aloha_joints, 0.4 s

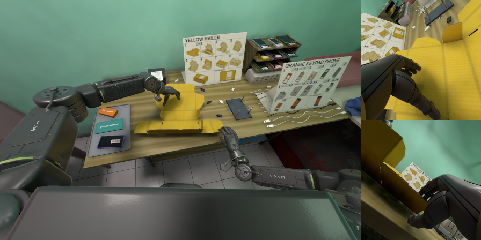R joints 26 64 -94 114 -80 -66 131, 404 -209 36, 77 18 -61, 60 14 79, 40, tips 13 13 104, 18 65 105, 3 66 105, -10 66 102, -23 68 92. L joints 75 31 -95 77 90 -38 -16, 589 58 81, 1 -1 -100, -52 85 -2, 81, tips 12 9 103, 18 -87 105, 3 -88 105, -10 -88 102, -23 -86 87. Torso joints 750. Base. Head 1 57. Camera 123 0 607, 54 1 -84, 1 -100 0
[1.311, 0.535, -1.654, 1.349, 1.570, -0.666, -0.276, 1.00, 0.012, 0.009, 0.103, 0.018, -0.087, 0.105, 0.003, -0.088, 0.105, -0.010, -0.088, 0.102, -0.023, -0.086, 0.087, 0.453, 1.111, -1.641, 1.989, -1.394, -1.158, 2.278, 0.49, 0.013, 0.013, 0.104, 0.018, 0.065, 0.105, 0.003, 0.066, 0.105, -0.010, 0.066, 0.102, -0.023, 0.068, 0.092, 0.750, 0.000, 0.000, 0.000, 0.015, 0.997]

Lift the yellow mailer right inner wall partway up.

[1.327, 0.652, -1.708, 1.635, 1.108, -0.555, 0.094, 0.73, 0.012, -0.003, 0.104, 0.018, -0.073, 0.105, 0.003, -0.074, 0.105, -0.010, -0.076, 0.102, -0.024, -0.076, 0.091, 0.483, 1.058, -1.604, 1.916, -1.376, -1.127, 2.300, 0.49, 0.012, 0.013, 0.104, 0.018, 0.065, 0.105, 0.003, 0.065, 0.105, -0.010, 0.066, 0.102, -0.023, 0.068, 0.092, 0.750, 0.000, 0.000, 0.000, 0.013, 0.997]
